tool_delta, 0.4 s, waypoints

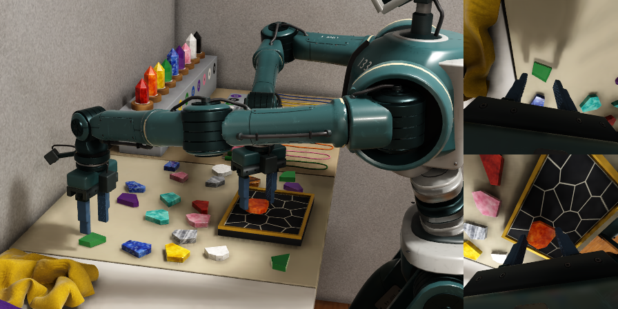R 75 652 1454, 0 100 -1, 83 0 55, 57. L -257 664 1354, 0 100 0, 42 0 91, 53. Base. Camera 715, 1 35 94, 100 -3 0

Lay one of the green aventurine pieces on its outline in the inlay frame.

R501502509500500499494 L501500515500500501500 B500500500
